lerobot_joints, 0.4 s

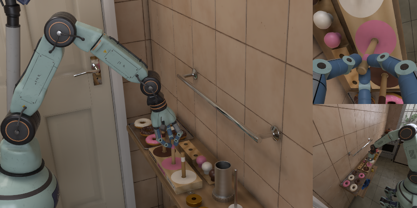R joints 7 14 109 4 32 -150, 489 -55 121, 25 -2 -97, -75 63 -20, 10, tips 0 -14 146, 11 6 146, -11 6 146. Torso joints 189. Base. Camera 233 -1442 903, 14 90 -40, 98 -18 -7
{"j1.pos": 6.7, "j2.pos": 14.4, "j3.pos": 109.1, "j4.pos": 3.6, "j5.pos": 31.5, "j6.pos": -149.9, "grip.pos": 7, "thumb_x.pos": 0.0, "thumb_y.pos": -13.9, "thumb_z.pos": 145.9, "index_x.pos": 10.5, "index_y.pos": 6.1, "index_z.pos": 146.1, "middle_x.pos": -11.3, "middle_y.pos": 6.0, "middle_z.pos": 146.0, "t1.pos": 188.9, "forward.pos": 0.0, "left.pos": 0.0, "turn_left.pos": 0.0}

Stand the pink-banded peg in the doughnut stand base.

{"j1.pos": 6.7, "j2.pos": 14.4, "j3.pos": 109.1, "j4.pos": 3.6, "j5.pos": 31.5, "j6.pos": -149.9, "grip.pos": 18, "thumb_x.pos": 0.0, "thumb_y.pos": -22.3, "thumb_z.pos": 146.2, "index_x.pos": 18.8, "index_y.pos": 10.9, "index_z.pos": 146.2, "middle_x.pos": -18.7, "middle_y.pos": 10.9, "middle_z.pos": 146.3, "t1.pos": 188.9, "forward.pos": 0.0, "left.pos": -0.2, "turn_left.pos": 0.0}
